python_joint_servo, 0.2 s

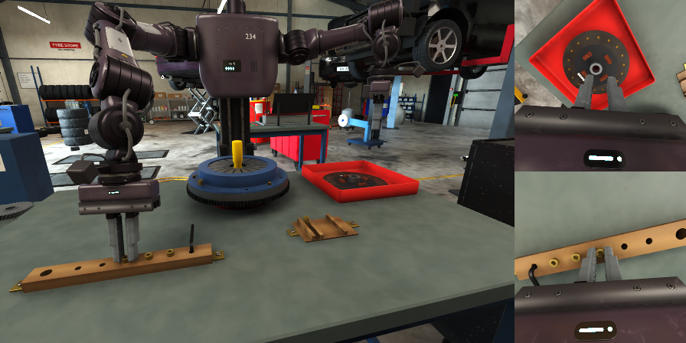R joints 88 27 -125 52 -49 11 -48, 667 -295 882, 23 -3 -97, -13 -99 0, 12. L joints 122 70 -124 112 -83 9 0, 423 350 1046, 0 0 -100, 77 -63 0, 20. Torso joints 806. Base. Camera 1068 -154 1135, -93 21 -29, 22 98 -1
right.servo_j([1.540, 0.467, -2.181, 0.908, -0.849, 0.195, -0.842])
right.gripper.move(0.012)
left.servo_j([2.134, 1.220, -2.157, 1.954, -1.450, 0.149, 0.002])
left.gripper.move(0.020)
torso.move(0.806)
base.move(0.000, 0.000, 0.000)

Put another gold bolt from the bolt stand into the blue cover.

right.servo_j([1.568, 0.479, -2.176, 0.936, -0.872, 0.192, -0.840])
right.gripper.move(0.000)
left.servo_j([2.135, 1.223, -2.156, 1.957, -1.451, 0.149, 0.002])
